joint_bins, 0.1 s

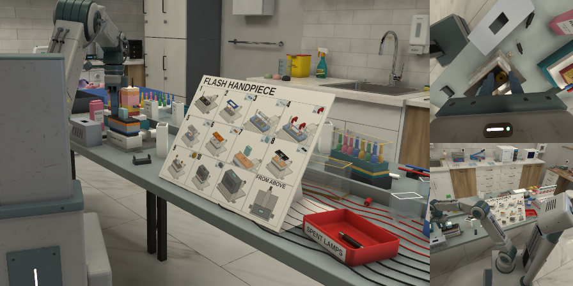R joints 32 30 11 77 -6 74 -95, 576 -235 115, -1 0 -100, 96 -27 -1, 32. Torso joints 401. Base. Camera -893 -51 384, 91 -34 -25, -34 -94 2

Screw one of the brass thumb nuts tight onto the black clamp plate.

135 130 138 127 124 130 84 75 128 128 128 128
